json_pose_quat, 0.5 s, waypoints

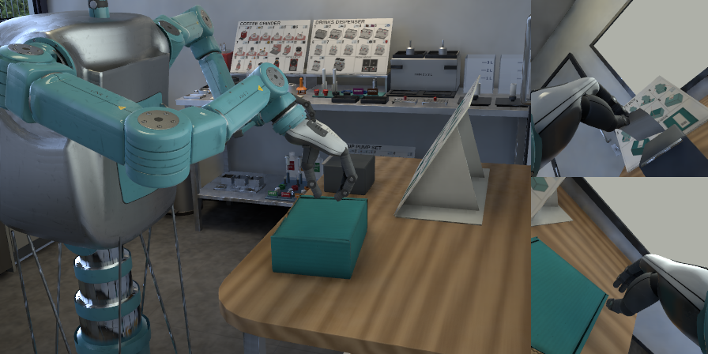R 528 -38 164, 3 0 -100, 100 3 3, 25, tips 15 27 124, 21 67 125, 4 66 125. L 365 468 172, 88 -5 -47, -47 3 -88, 0, tips 14 -38 125, 21 -48 125, 4 -52 125. Base. Camera 759 -1071 539, -31 90 -31, 95 31 -5
{"right": {"position": [0.528, -0.038, 0.164], "rotation": [0.012, 0.698, 0.716, 0.011], "gripper": 0.025, "thumb": [0.015, 0.027, 0.124], "index": [0.021, 0.067, 0.125], "middle": [0.004, 0.066, 0.125]}, "left": {"position": [0.365, 0.468, 0.172], "rotation": [0.352, -0.587, 0.626, -0.373], "gripper": 0.000, "thumb": [0.014, -0.038, 0.125], "index": [0.021, -0.048, 0.125], "middle": [0.004, -0.052, 0.125]}, "base": [0.000, 0.000, 0.000]}

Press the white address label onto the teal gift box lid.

{"left": {"position": [0.447, 0.305, 0.186], "rotation": [0.257, -0.551, 0.723, -0.330], "thumb": [0.016, -0.048, 0.122], "index": [0.021, -0.047, 0.125], "middle": [0.004, -0.048, 0.124]}}
